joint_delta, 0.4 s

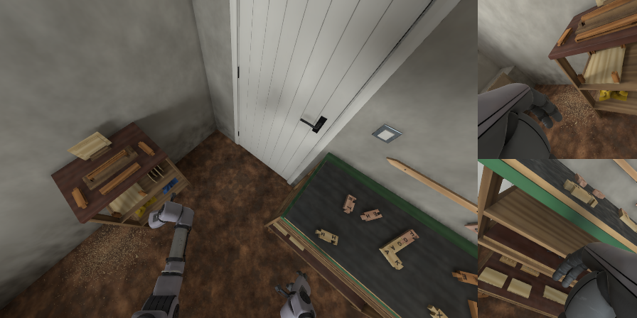R joints -43 2 83 120 33 -73, 37 -286 816, 0 0 -100, 57 -82 0, 65, tips 15 7 124, 24 87 126, 5 87 125, -11 40 66, -27 37 60. L joints -7 1 84 -36 -84 103, 331 386 971, 0 -1 -100, 12 -99 1, 66, tips 15 -6 124, 24 -87 125, 5 -87 125, -11 -40 66, -27 -38 59. Torso joints 753. Base. Head 0 63. Camera 223 0 1847, 45 0 -89, 0 -100 0

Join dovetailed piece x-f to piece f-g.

R500500500499500501499t500500500i500500500m500500500r500500500l500500500 L500499498498500501501t500500500i500500500m500500500r500500499l500500500 B536503596
